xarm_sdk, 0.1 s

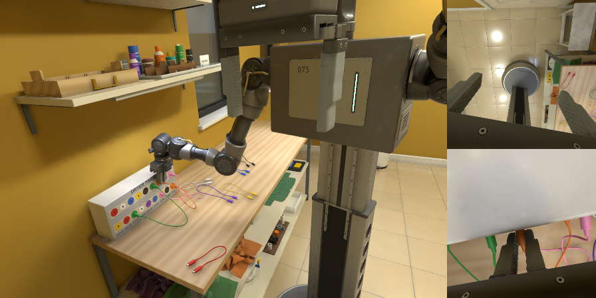R 270 -712 136, 6 -22 -97, -97 -25 0, 12. L 573 129 641, 0 0 -100, 0 -100 0, 110. Base. Camera 819 290 717, -65 -66 -38, -69 72 -8
right.set_servo_cartesian([270.5, -711.5, 136.4, -179.8, -13.0, -75.3])
right.set_gripper_position(90)
left.set_servo_cartesian([573.1, 128.9, 641.5, 180.0, 0.0, 0.0])
left.set_gripper_position(850)
base.move(0.0, 0.0, 0.0)

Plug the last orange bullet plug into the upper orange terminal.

right.set_servo_cartesian([273.0, -718.8, 136.2, -179.7, -13.3, -75.3])
right.set_gripper_position(0)
left.set_servo_cartesian([573.4, 127.5, 641.4, 180.0, -0.1, 0.0])
